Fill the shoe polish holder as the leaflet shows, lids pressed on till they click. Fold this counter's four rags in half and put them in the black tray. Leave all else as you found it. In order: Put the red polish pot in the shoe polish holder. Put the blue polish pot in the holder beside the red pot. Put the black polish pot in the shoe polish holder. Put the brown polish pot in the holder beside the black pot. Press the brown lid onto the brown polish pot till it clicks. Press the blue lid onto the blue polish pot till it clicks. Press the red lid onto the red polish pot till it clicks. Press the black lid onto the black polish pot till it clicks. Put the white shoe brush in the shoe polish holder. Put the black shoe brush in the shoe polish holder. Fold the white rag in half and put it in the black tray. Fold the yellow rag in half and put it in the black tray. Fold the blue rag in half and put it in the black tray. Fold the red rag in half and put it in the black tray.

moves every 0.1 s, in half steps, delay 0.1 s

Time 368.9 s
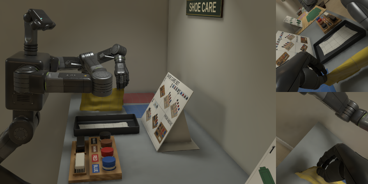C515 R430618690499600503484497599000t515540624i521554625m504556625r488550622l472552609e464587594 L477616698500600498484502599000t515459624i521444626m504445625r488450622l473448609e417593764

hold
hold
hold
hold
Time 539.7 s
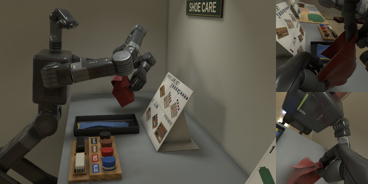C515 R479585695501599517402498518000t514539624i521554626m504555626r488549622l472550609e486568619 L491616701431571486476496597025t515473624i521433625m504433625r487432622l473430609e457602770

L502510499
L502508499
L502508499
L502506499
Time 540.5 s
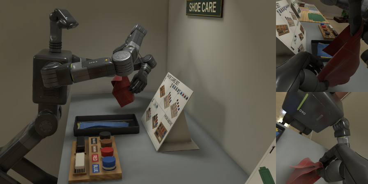C515 R479585695501599517402498518000t514539624i521554626m504555626r488549622l472550609e486568619 L493619702431571486476496597026t515473624i521433625m504433625r487432622l473430609e457603769

L499500498
L499502498
L502508499
L503510501e501498502
L504514503
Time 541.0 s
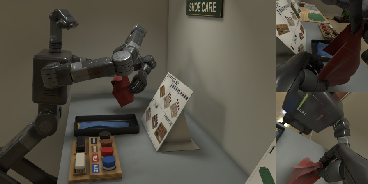C515 R479585695501599517402498518000t514539624i521554626m504555626r488549622l472550609e486568619 L493620702431571486476496597026t515473624i521433625m504433625r487432622l473430609e457604769

L504514503
L504514503
L501514502
L501514502
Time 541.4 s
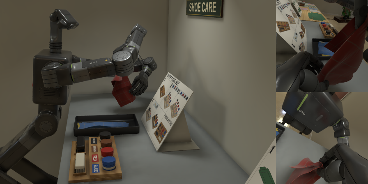C515 R480585695501599517402498518000t514539624i521554626m504555626r488549622l472550609e486569619 L494623703431571486476496597026t515473624i521433625m504433625r487432622l473430609e457604769

L503514501
L503510501
hold
L499500498
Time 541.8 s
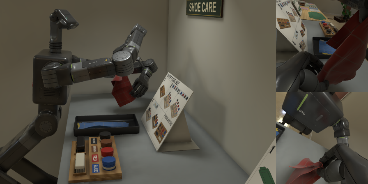C515 R479585695501599517402498518000t514539624i521554626m504555626r488549622l472550609e486569619 L495626703431571486476496597026t515473624i521433625m504433625r487432622l473430609e457605769

hold
hold
hold
L502498499t500498500i500501500m500501500r500504500l500504500
L504500500t501488498i500506499m500503499r500506500l500506500
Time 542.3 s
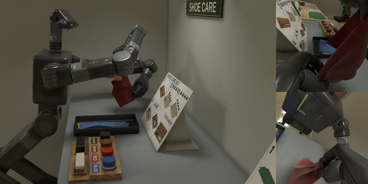C515 R479585695501599517402498518000t514539624i521554626m504555626r488549622l472550609e486569619 L495626703431571486476496597026t515473624i521433625m504433625r487432622l473430609e457605769

Lt502477493i499512497m500507498
Lt504467486i499518494m500510497r500503500l500504500
Lt503477489m500509497r500503500l500503500
Lt502483492r500503500l500503500
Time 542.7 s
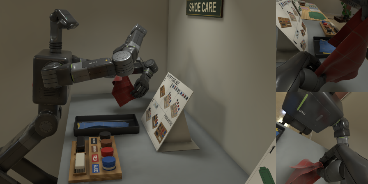C515 R480585695501599517402498518000t514539624i521554626m504555626r488549622l472550609e486569619 L496626704431571486476496597000t516455620i521441623m504440623r487438622l472437609e458605768

Li499512496m500505499r500503500l500503500
Lt502482491i499514495m500506498r500503500l500503500
Lt503480490i500516494m500507498r500503500
Lt503479489i500517494m500507498l500502500
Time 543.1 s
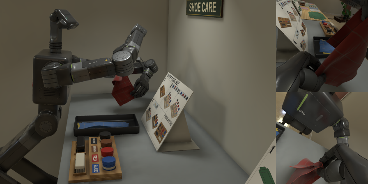C515 R479585695501599517402498518000t514539624i521554626m504555626r488549622l472550609e486569619 L496626704431571486476496597000t516455620i520440624m504442623r487442622l472440609e458605768

Lm501508498r500502500l500502500
Lt502478488i499518493m501508497r500502500l500502500
Lm501508497r500502500l500502500
Lt502478488
Lt502479489i498517493
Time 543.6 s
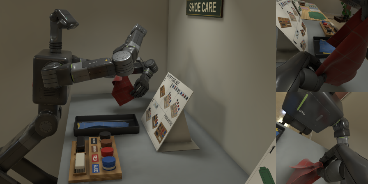C515 R479585695501599517402498518000t514539624i521554626m504555626r488549622l472550609e486569619 L496626704431571486476496597000t517455620i522441625m504442624r487445622l472443609e458605768

Lt501479490i497517494r500501500l500501500
Lt501480490
Lt501481491i498517494
Lt502482492i500516494m500507497r500501500l500501500
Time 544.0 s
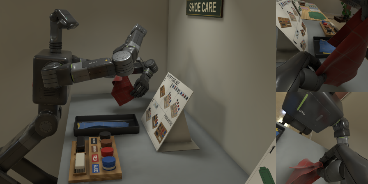C515 R479585695501599517402498518000t514539624i521554626m504555626r488549622l472550609e486569619 L496626704431571486476496597000t516455621i520441625m505443624r487446622l472444610e458605768

Lt502483492
Lr500501500
Lt501486494i499514495m500507498l500501500
hold
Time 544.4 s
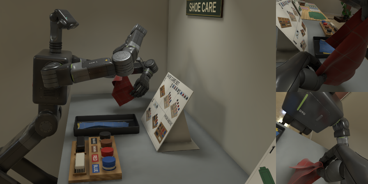C515 R479585695501599517402498518000t514539624i521554626m504555626r488549622l472550609e486569619 L496626704431571486476496597000t517455621i521441625m504443625r487447622l472445609e458605768

Lt501487494r500501500
Lt500489496i499512496m500505498
Lt500491497i499511497
Lt500493498i500510497m500504498
